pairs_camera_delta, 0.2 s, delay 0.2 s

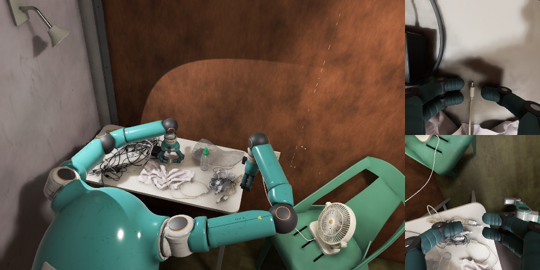R 191 199 1418, -6 74 67, -46 57 -68, 27, tips 0 -22 129, 12 21 131, -12 21 131. L -158 134 1720, -5 74 67, 99 12 -5, 23, tips 0 20 128, 12 -19 130, -12 -20 130. Camera 1249, 6 -75 -66

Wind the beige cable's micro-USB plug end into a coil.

R: position x=+0 y=+0 z=+0 rotation rx=+0.1 ry=-0.1 rz=-0.1 thumb thumb_x=+0 thumb_y=+0 thumb_z=+0 index index_x=+0 index_y=+0 index_z=+0 middle middle_x=+0 middle_y=+1 middle_z=+0 | L: position x=+0 y=+0 z=+0 grip=-10 thumb thumb_x=+0 thumb_y=-5 thumb_z=+1 index index_x=+0 index_y=+5 index_z=+0 middle middle_x=+0 middle_y=+5 middle_z=+0
